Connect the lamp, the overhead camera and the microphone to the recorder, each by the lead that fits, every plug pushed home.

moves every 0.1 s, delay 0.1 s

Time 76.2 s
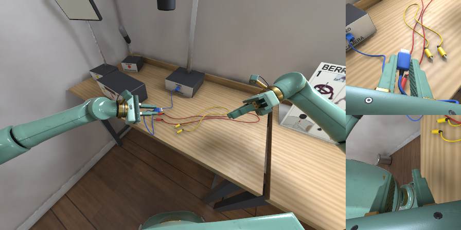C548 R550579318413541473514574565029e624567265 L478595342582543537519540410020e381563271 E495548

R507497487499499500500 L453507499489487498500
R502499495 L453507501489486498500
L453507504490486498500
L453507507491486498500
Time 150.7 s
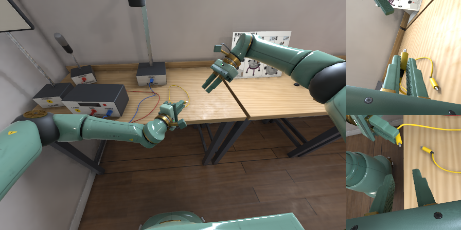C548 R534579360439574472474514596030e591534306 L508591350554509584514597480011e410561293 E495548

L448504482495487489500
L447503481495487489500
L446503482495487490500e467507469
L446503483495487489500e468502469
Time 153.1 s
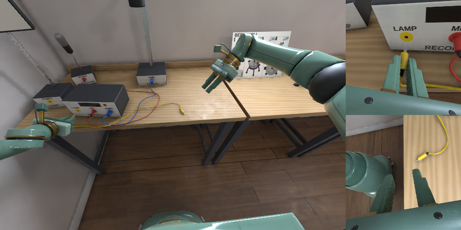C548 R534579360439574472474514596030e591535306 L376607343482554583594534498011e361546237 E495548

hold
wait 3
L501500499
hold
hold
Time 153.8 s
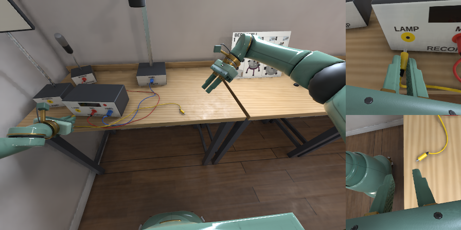C548 R534579360439574472474515596030e591535306 L376608344482554582594534498011e361546237 E495548

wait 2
L501498504500501501500
L501496509500502501500
L501497511
L501499510
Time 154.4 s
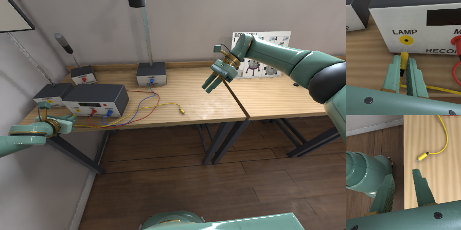C548 R534579360439574472474514596030e591535306 L376607346483554582594535496011e362547239 E495548

hold
L499499501
hold
hold
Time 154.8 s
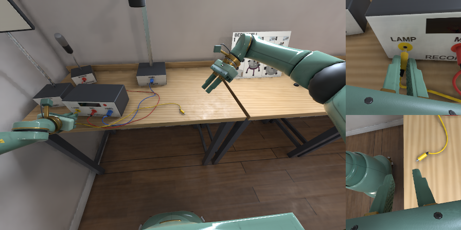C548 R534579360439574472474515596030e591535306 L376607349483554582594535496011e362547241 E495548

L500500502
L500500505
L500500507500501500500
L500499508
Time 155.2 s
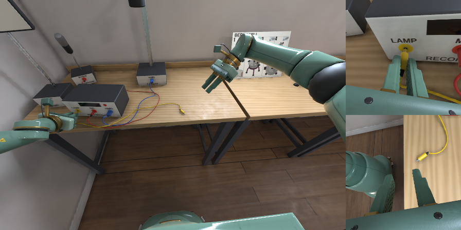C548 R534579360439574472474514596030e591535306 L376607350483554582594535496011e362547242 E495548

L500499510
L500499512
L500499511
hold
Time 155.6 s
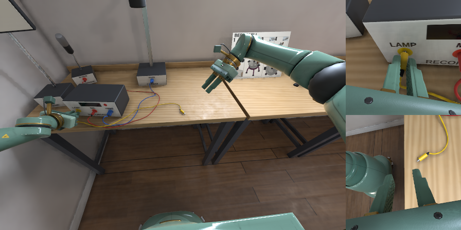C548 R534579360439574473474514596030e591535306 L376607353484555582594535495011e363548245 E495548

L500499503
L500499501
R500500501 L500499501
hold
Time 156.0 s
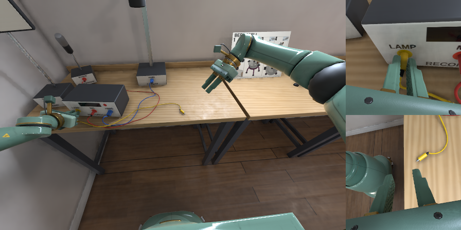C548 R534579360439574472474514596030e591535306 L376607352484555582594535495011e363548244 E495548

hold
hold
L500499502501500500517
hold
hold
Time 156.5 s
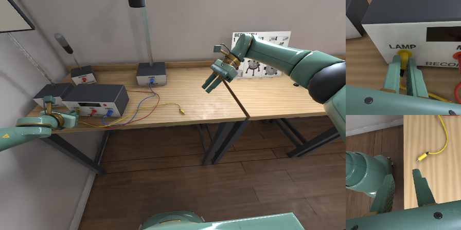C548 R534579360439574472474514596030e591535306 L376607352484554582594535496025e363548244 E495548

hold
R500500500500502500500 L502497494
R500500500501506500500 L503492487
R499501501502511500511 L504487479
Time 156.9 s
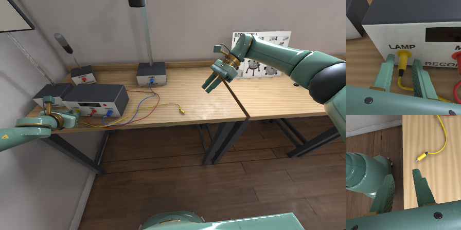C548 R534579360439574474477514596030e591535306 L377607351484554583594535496028e363548243 E495548

R498503502502516499500 L505482473
R497506502503518499500 L505482470
R495508501504519500500e525504484 L505486468
R492511501504519501500 L504491466500500501500
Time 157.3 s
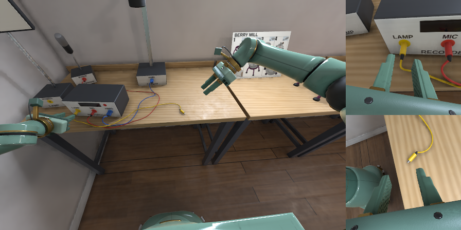C548 R532582361435576492500510599041e600537301 L378600339484554583594535496028e360544234 E495548

R490514500504519502500 L503495465
R487519500505519502500 L502498468
R482523499505518501500 L502499474
R477525498503518501500 L502499483500500499500
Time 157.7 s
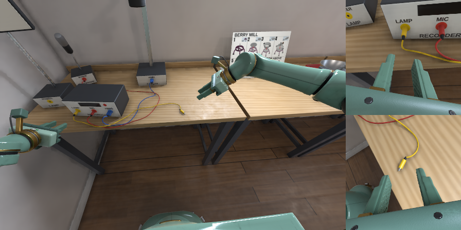C548 R527589361435574516528504596041e607540295 L380597325483553583593536496028e360539221 E495548

R474525499501519500500 L501500492
R474523501500519498500
R478520503499518496500
R485517504499518496500
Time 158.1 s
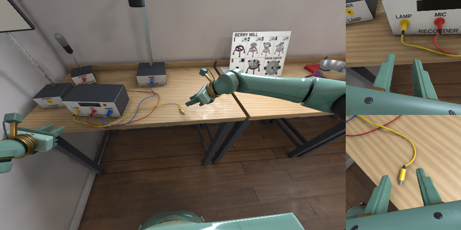C548 R516599361443575534553503584041e605542297 L380597322484554583594535496028e360537217 E495548

R491515504500517497500
R496513503500514498500
R500510503501511499500
R501507501501507500500
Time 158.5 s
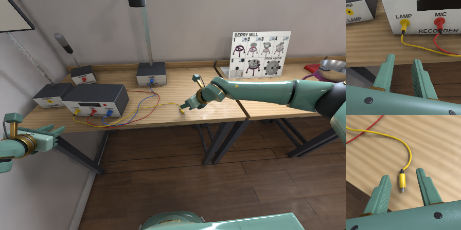C548 R513605363455577545571501570041e599543301 L380597322484554583594535496028e360537217 E495548

hold
hold
hold
R500507495500502499492
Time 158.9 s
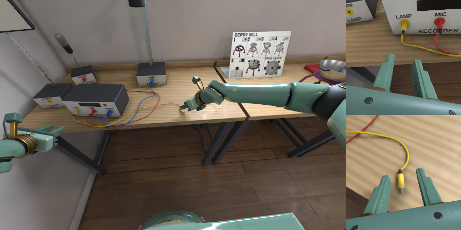C548 R513606363456576548574500567041e598545302 L380597322484554583594535496028e360537217 E495548

R501514490500504499500
R502517488500505500500
R502516489500505500500
R501514493
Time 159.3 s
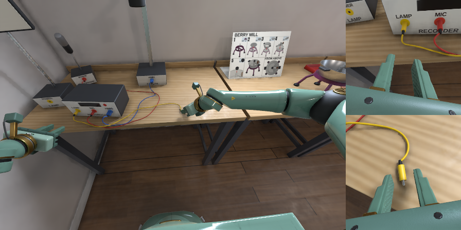C548 R513612359460577550578500563033e598548301 L380597322484554583594535496028e360537217 E495548

R500512497
R500508500
R500505500
R500503500
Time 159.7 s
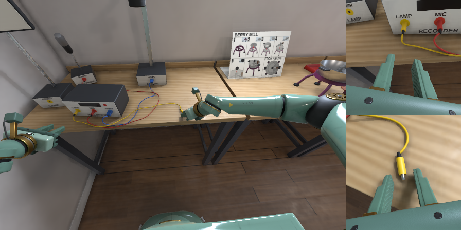C548 R513617358460576551579500562033e598552300 L380597322484554583594535496028e360537217 E495548

hold
hold
R501503500499500499468
hold
R501503500
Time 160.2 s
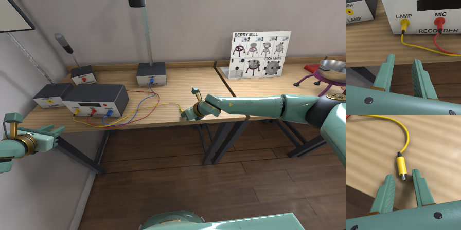C548 R513617358460577550579500562013e598552301 L380597322484554583594535496028e360537218 E495548

hold
hold
hold
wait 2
R500498500499496500500e501493501 L507499502502503503500
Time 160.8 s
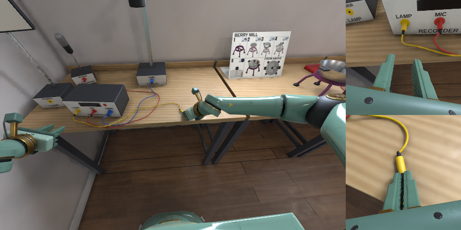C548 R513617358460577551579500562004e598552301 L380597322484554583594535496028e360537218 E495548

R500494499499492500500e503488501 L516498505504506505518
R501488499498487501500 L529497507505509507500
R503484498497484502500 L540496509507512510500
R504483499497483502500 L546496509508513511500
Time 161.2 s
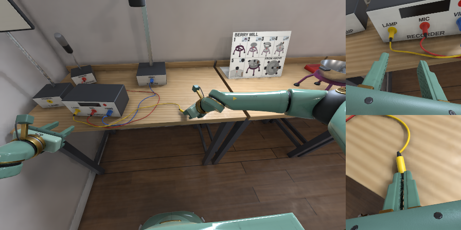C548 R514613357453577542569502573004e599547300 L389596324488547587589544488046e360538220 E495548

R506486500497483502500 L548497508508513510500
R505487500497483503500 L548496508508513510500
R505488500497483504500 L548496507507513510500
R503489501497482504500 L549496505507513510500e507515530
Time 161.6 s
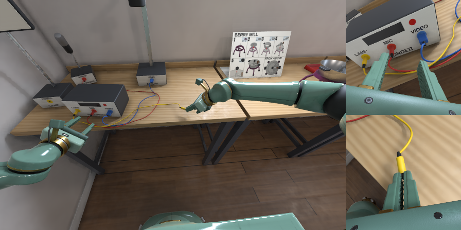C548 R516608357442577525548508587004e602543299 L410595328500535594578559478046e360545231 E495548

R501489501497482504500 L548496504508513510500
R496488501497483504500 L547495504508513510500
R491488500497483504500 L547496503507513510500
R484485499498483504500 L547496502507513510500
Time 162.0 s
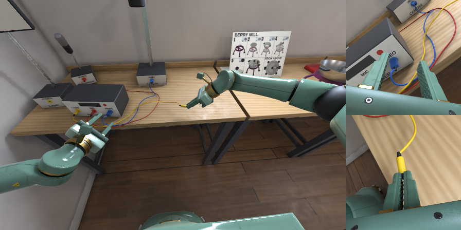C548 R515603358433574505524515596004e600545301 L431593330514525596562573472046e364552243 E495548

R477482498499483503500 L546496502508513509500
R469479495500482501500 L545494501508513509500e515510528
R465477492501483500500 L544494500507513510500
R470479488502484498500 L544494500507513510500
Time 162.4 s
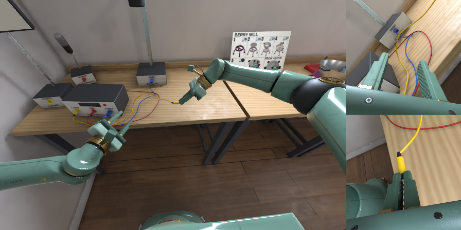C548 R504595357432572486497517599004e588544307 L452591331529517594545584471046e369558255 E495548

R478483485503485498500 L544494501507513510500
R488489487502487499500 L543493501508514510500
R496495492500491500500 L541494502508514510500
R499498496500495500500 L539494504507513510500
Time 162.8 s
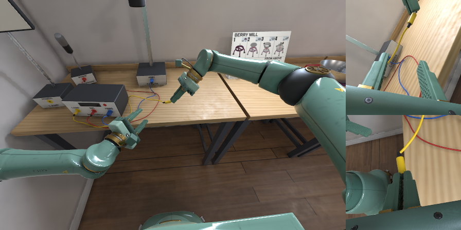C548 R496589352438574474477514596004e578540310 L471589331545512588525593474046e377561267 E495548

R501499499 L537494506507513509500e518490526
R501499500 L531496508507512509500
L525497511506511508500
L517499513504508506500
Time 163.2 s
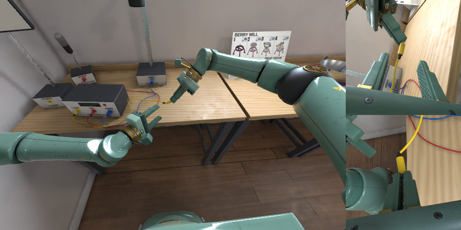C548 R496588351439574473474514596004e577539311 L486587335559510580508598482046e385558278 E495548

L509500512503506504500
L504500506
L501499501500501501500
L500499499
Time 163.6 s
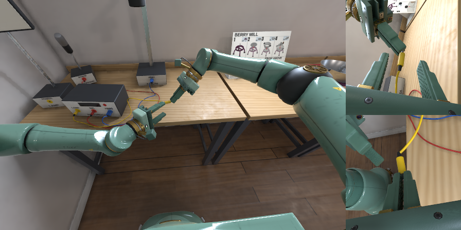C548 R496588351439574473474514596004e577539311 L490587339564510576502599485046e388555282 E495548

hold
L500500501
L503501511500499500500
L506502521501499501500
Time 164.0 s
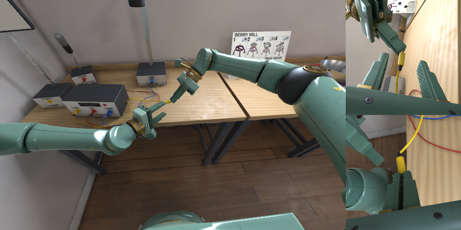C548 R496588351439574473474514596004e577539311 L490587340564511576501599485046e388554282 E495548

L507503523
L506502518
L503501511
L501500505
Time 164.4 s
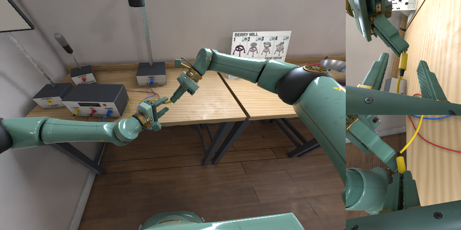C548 R496589351439574473474514596004e577539310 L493588348564511576501599486046e393555286 E495548

hold
L500499500
L500499500500499500460
L500500500500499500460
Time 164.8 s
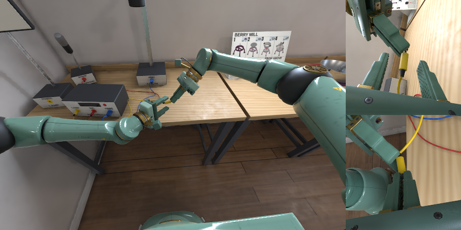C548 R496588351439574473474514596004e577539311 L493588349564511576501599486046e394555286 E495548

L500500499500500500466
hold
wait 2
R500500499500500500525
hold
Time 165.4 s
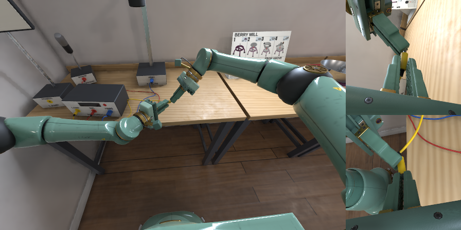C548 R496588351439574473474514596004e577539311 L493588349563511577501599486011e394555286 E495548

hold
hold
R503495501
R509489504
